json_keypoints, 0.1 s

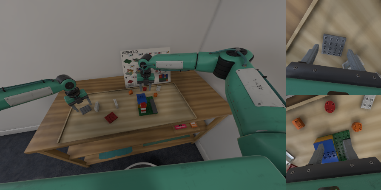R 635 -67 101, -1 0 -100, -1 -100 0, 52. L 559 362 43, -1 0 -100, 61 -80 0, 77. Base. Camera 135 -5 571, 68 -6 -73, -9 -100 0
{"right": {"points": [635.3, -67.4, 221.3, 635.0, -31.4, 101.3, 634.1, -103.5, 101.4]}, "left": {"points": [560.1, 362.0, 163.0, 588.4, 323.5, 42.7, 529.8, 400.4, 43.2]}, "base": [0.0, 0.0, 0.000]}

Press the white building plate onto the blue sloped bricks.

{"right": {"points": [674.3, -120.5, 219.6, 678.7, -87.7, 99.9, 669.3, -151.5, 99.4]}, "left": {"points": [560.3, 361.5, 162.8, 588.5, 323.1, 42.5, 529.9, 400.0, 43.1]}, "base": [-0.1, 0.1, 0.000]}
